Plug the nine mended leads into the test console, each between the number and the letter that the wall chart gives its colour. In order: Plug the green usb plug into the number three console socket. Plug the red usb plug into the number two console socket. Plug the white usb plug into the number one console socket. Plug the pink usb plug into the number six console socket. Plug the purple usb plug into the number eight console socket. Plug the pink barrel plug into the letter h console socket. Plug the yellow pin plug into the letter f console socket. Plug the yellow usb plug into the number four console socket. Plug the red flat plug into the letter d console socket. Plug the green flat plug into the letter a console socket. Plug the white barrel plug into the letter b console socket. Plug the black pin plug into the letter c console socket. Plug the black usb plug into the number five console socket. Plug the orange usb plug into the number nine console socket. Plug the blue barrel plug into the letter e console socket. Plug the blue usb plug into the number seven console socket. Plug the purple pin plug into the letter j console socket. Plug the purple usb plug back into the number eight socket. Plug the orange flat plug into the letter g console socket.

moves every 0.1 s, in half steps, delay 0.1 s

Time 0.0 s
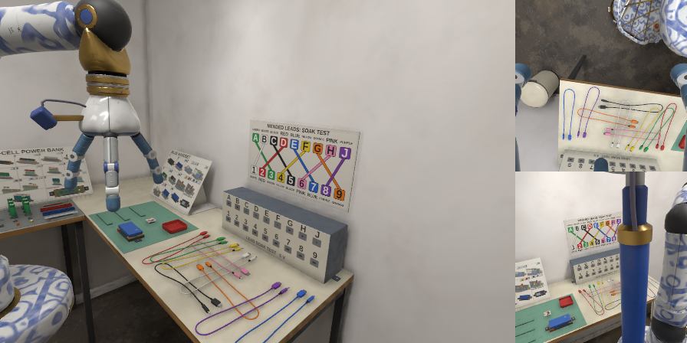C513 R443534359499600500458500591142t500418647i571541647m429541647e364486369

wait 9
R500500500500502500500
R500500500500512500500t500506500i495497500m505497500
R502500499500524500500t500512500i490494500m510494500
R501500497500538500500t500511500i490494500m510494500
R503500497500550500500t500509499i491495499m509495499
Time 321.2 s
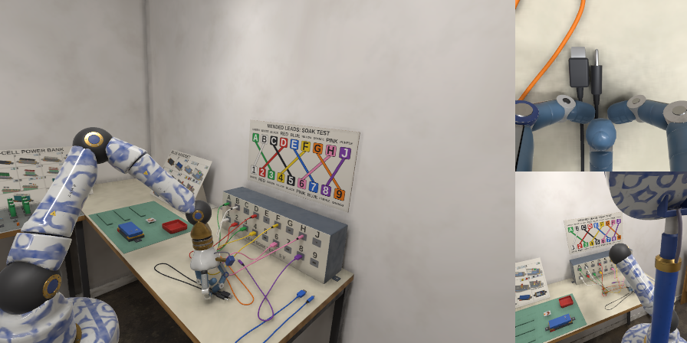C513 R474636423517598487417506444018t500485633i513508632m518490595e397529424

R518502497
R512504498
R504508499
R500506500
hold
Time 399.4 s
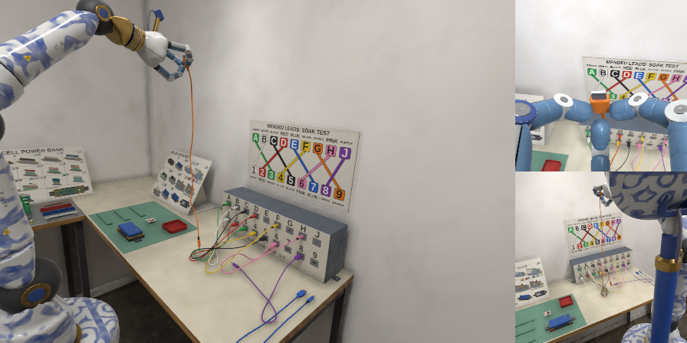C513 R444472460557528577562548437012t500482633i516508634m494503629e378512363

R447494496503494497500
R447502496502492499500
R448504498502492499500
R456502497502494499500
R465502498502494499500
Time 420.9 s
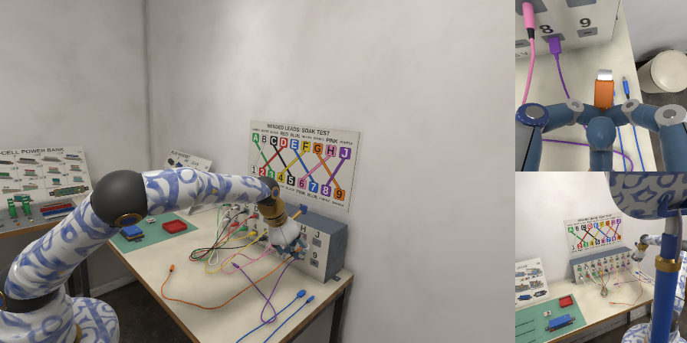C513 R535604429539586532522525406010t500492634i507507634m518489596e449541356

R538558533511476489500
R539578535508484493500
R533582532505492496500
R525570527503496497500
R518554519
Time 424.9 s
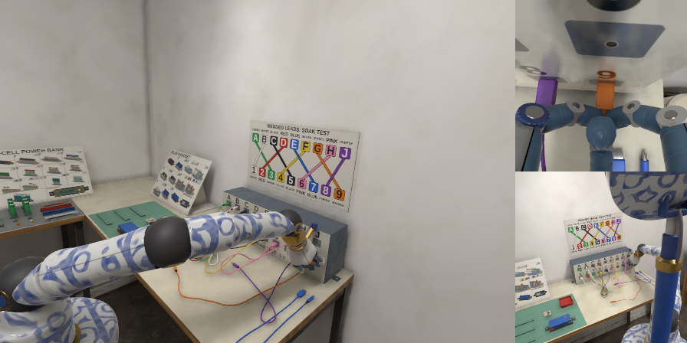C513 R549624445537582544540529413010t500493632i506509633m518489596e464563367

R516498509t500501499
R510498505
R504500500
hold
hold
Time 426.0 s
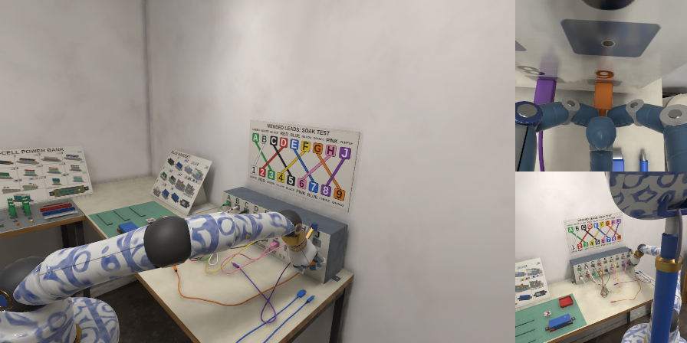C513 R549624445537582544540529413016t500487631i510510635m518489596e464562366

Rt500492502i512499504
Rt500491503i512499504
Rt500495504i500501502
Ri496502502
Ri495501501
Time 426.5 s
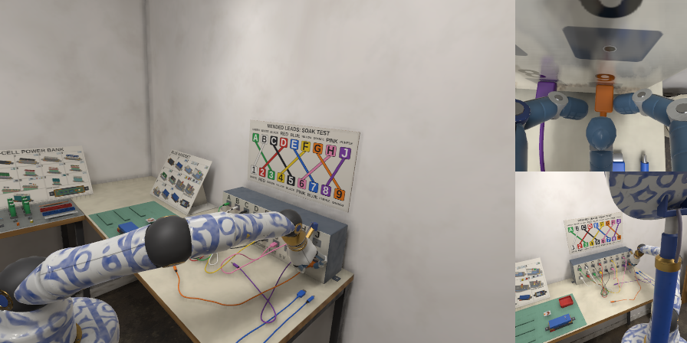C513 R550624445537582544540529413029t500477635i520511639m518489596e464562367

Rt500500501i497498501
Rt500500501i498498501
R499498498i498498502
R492492490i497497501
R482486481i497496501
R473482474i497496501
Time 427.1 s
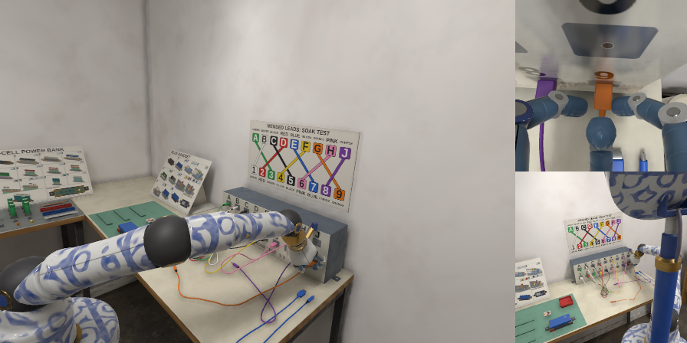C513 R549623444538582544540529413026t500477637i516510642m518489596e462560364

R473482474i500499502
R483490483i504503503
R493496494i506504503
hold
hold
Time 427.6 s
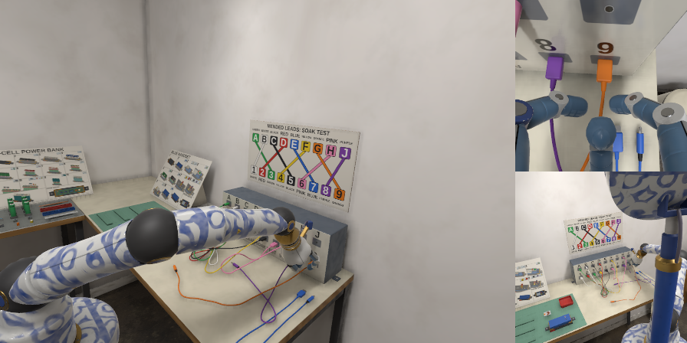C513 R544620439538582544540529413027t500477637i518510646m518489596e460556359

R493484494498496501500t500513496i515509495m478513537
R486466484499492503500
R477446472499486503500t500511496
R472436464496480501500t500507499i503502495
R463444452493468503500t500507499i498499495
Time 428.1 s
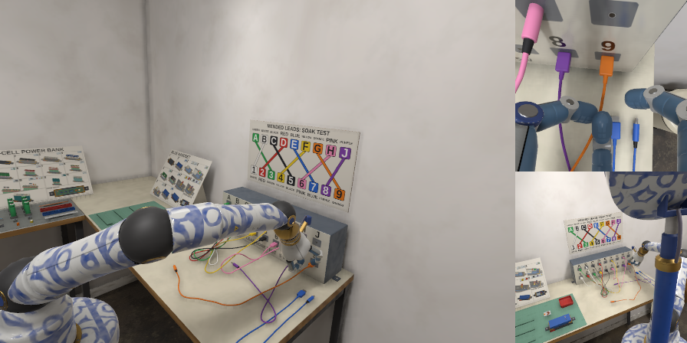C513 R541612435533583546546528416017t500488634i532518641m500501630e456552354

R458460439489456506500t500507499i497498494m497500502
R458490433488446507500i497498494
R458520434487440505500i497498496
R462540439486438503500i496498498
R465550440485436501500i496498500
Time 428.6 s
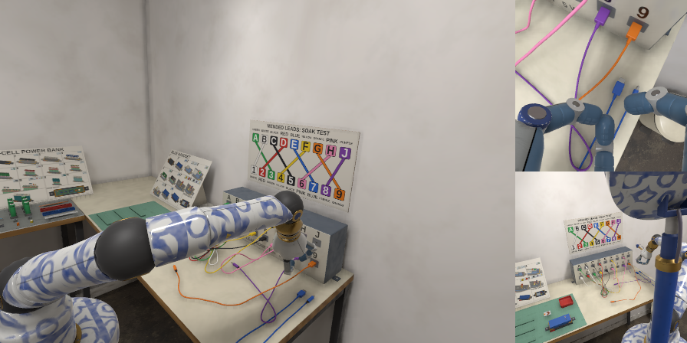C513 R529608419510588547578522441013t500492635i527515633m499505632e456557343

R466556442484436502500i495498500
R466554444485440499500i495498500
R470546454487448499500i495497500
R476534464489460500500i496497500
R485524478493474498500i496497500
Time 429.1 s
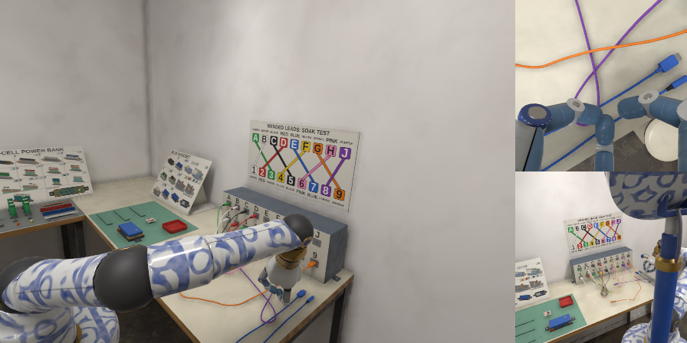C513 R520621405489593535598516486008t500493635i521512633m499505632e458564339

R491516486496484500500i495497500m497498501
R495508493497490499500i495498500
Ri495498500
Rt500503498i495497500
Ri496497500
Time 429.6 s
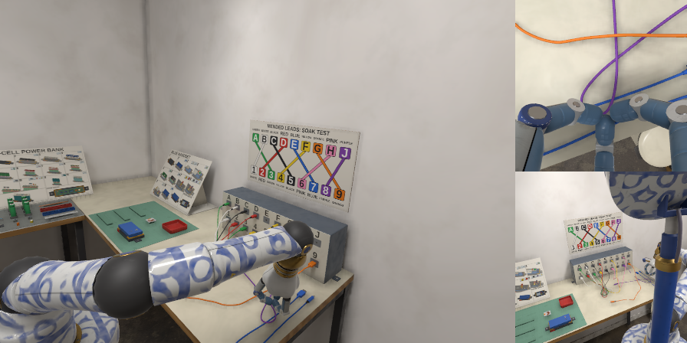C513 R518624402487594532599515497003t500493635i514509633m499505632e458565339

R500502500t500502497i495497499
R495514510i495497499
R492528518501500497500i495497499
R492538518t500503498i495497499
R491540510i494497499
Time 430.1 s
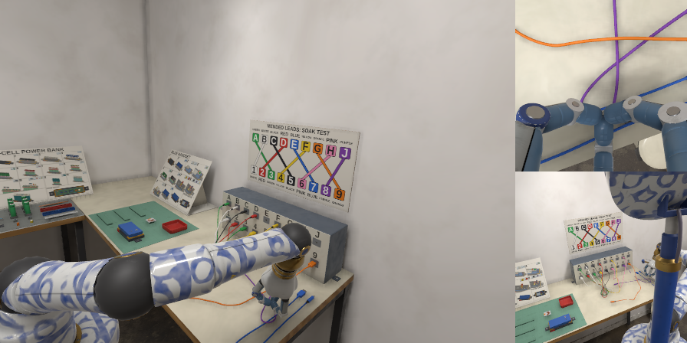C513 R517628405488594532599514497000t500492635i510505634m497504632e458567338

R493534505i494497499m499499500
R496526501t500503497i497499497m501498498
R498518501t500504496i496498496m503497497
R497512499t500507495i493497494m506495495
R491508493t500509494i490495492m509493493
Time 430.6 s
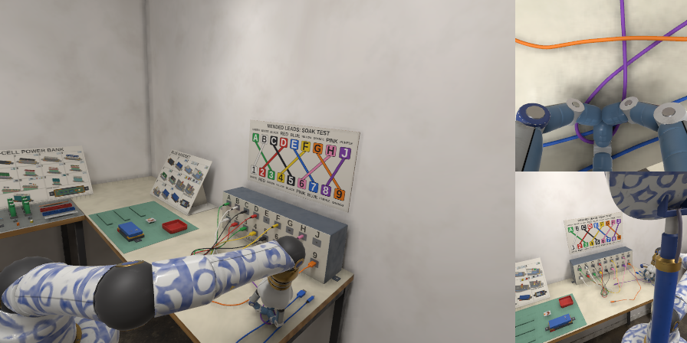C513 R516636406488594532599514497000t500493634i508504633m496504632e458569337

R482506487t500510494m509492493
R471504481
R460502474e474494459
R454502468
R451504467
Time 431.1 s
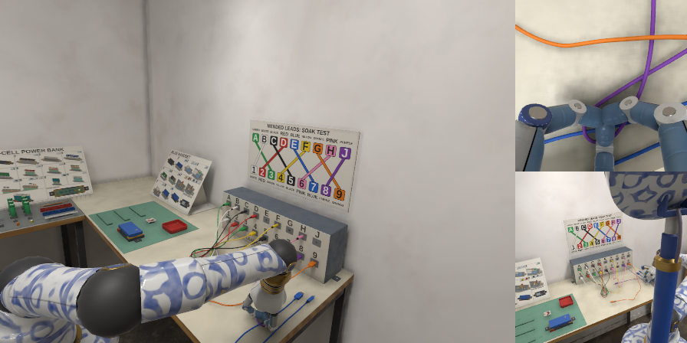C513 R509636401488594532599513497000t500495633i509504633m498506632e453567329

R452504462
R453504460
R454504457t500507495
R457502460i488497493
R474504476
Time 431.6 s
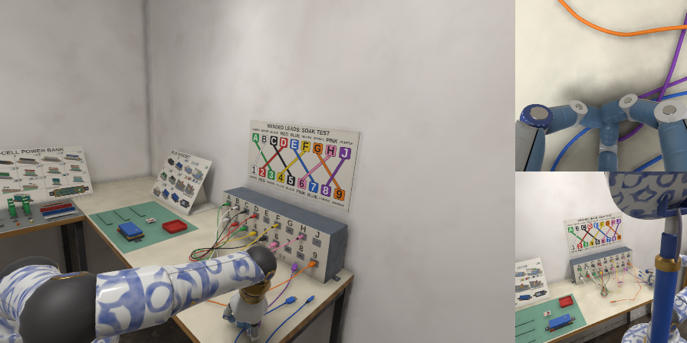C513 R497636392489594532599513497000t500496633i510502633m501508631e443563319

hold
hold
hold
hold
R500500500
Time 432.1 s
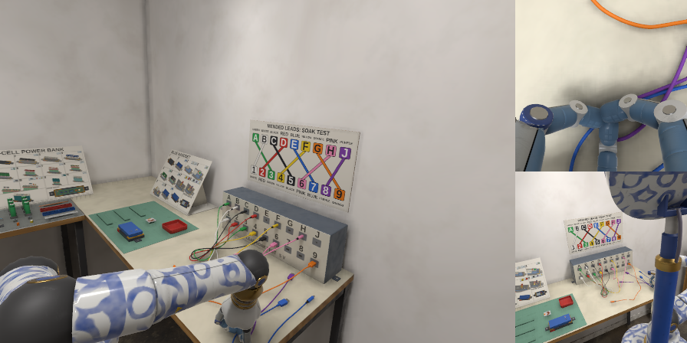C513 R495636390488594532599514497000t500496633i510502633m501508631e442563318

R503494501
R504486505
R507478508
R511468511
R511464513
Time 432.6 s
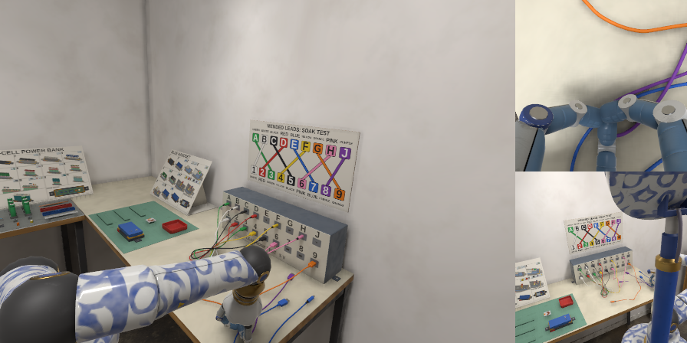C513 R496633391488594532599514497000t500495633i510501633m500507632e443561320

R505476509
Rt500506495i490498494m503491495
Rt500502498i495501498m499494499
Ri496501498m498494499
hold
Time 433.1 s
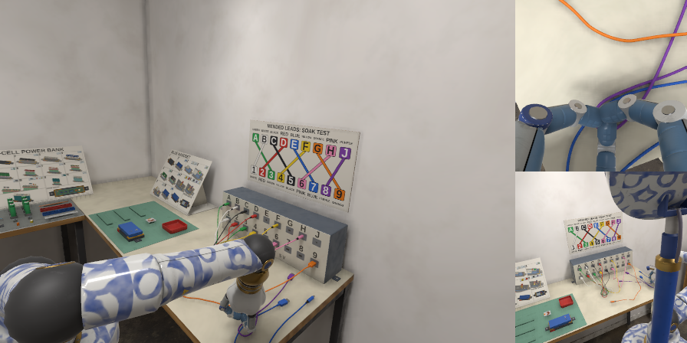C513 R498629393488594532599514497000t500494633i510502633m499506632e443560321

hold
hold
Rt500503497
hold
hold
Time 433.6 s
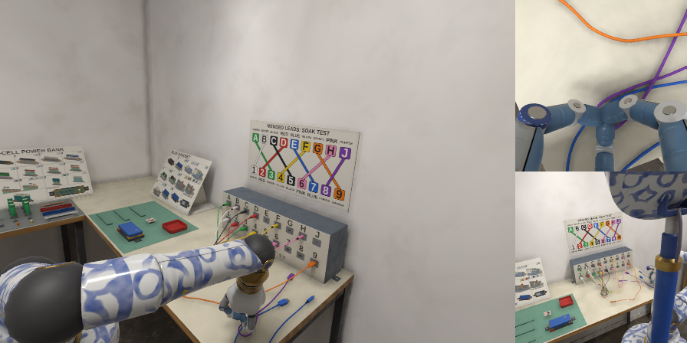C513 R498629393488594532599514497000t500494633i510502633m498506632e443560321

Rt500503498i496500498
Rm500496498
Ri497500498
Rt500502498
hold
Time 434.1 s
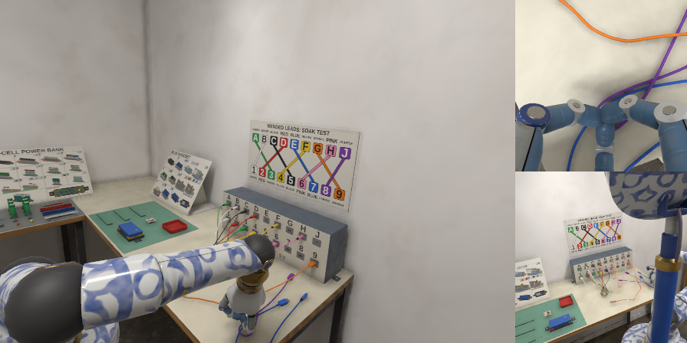C513 R498629392488594532599514497000t500493633i510502633m498506632e443560321

Rm500496499
hold
hold
hold
hold
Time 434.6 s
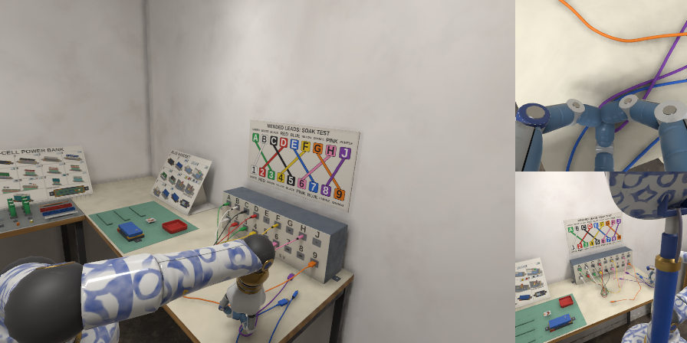C513 R498629392488594532599514497000t500493633i510502633m498506632e443560321

hold
hold
hold
hold
hold
